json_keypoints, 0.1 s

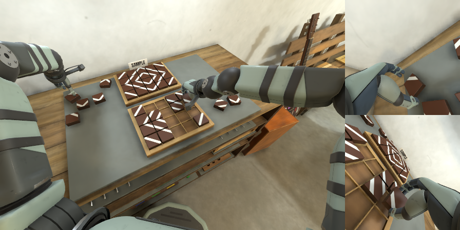R 578 22 83, 21 3 -98, 77 60 19, 45, tips 13 9 104, 20 66 105, 5 66 105, -9 36 47. L 539 571 73, 0 1 -100, -49 -87 0, 65, tips 13 0 104, 20 -78 105, 6 -78 105, -9 -34 55. Base. Camera 130 15 522, 61 10 -79, 17 -99 0
{"right": {"points": [552.6, 18.1, 199.9, 552.8, 1.9, 76.7, 603.1, 41.2, 88.7], "thumb": [12.5, 8.8, 104.5], "index": [19.8, 66.5, 105.3], "middle": [5.3, 66.3, 105.3], "ring": [-9.1, 36.0, 46.8]}, "left": {"points": [539.3, 570.2, 193.4, 518.2, 533.7, 73.2, 559.7, 608.3, 73.6], "thumb": [12.5, -0.3, 104.2], "index": [19.7, -78.2, 105.3], "middle": [5.8, -78.2, 105.2], "ring": [-8.6, -34.0, 55.1]}, "base": [0.0, 0.0, 0.000]}

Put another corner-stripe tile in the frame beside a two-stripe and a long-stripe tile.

{"right": {"points": [552.3, 17.9, 200.2, 558.1, 6.1, 78.3, 597.2, 36.7, 87.6], "thumb": [13.8, 25.9, 102.4], "index": [19.7, 58.1, 104.5], "middle": [4.7, 56.9, 103.3]}, "left": {"points": [540.3, 584.0, 177.3, 522.5, 546.3, 56.9, 558.8, 623.5, 57.6], "thumb": [12.6, 0.1, 104.3], "index": [19.7, -78.4, 105.2], "middle": [5.8, -78.4, 105.2], "ring": [-8.6, -34.1, 55.3]}}
